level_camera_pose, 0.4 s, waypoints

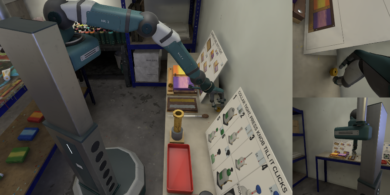R 361 697 738, 22 90 -37, 87 0 50, 18, tips 15 24 124, 15 69 125, 6 43 73. Base. Camera 735, -4 64 77, 100 6 0
R590674434522590463587500550018t500500500i500500500m500500500 B500500500

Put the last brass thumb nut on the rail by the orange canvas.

R590678435522590463587499550021t500498500i500502500m500500501
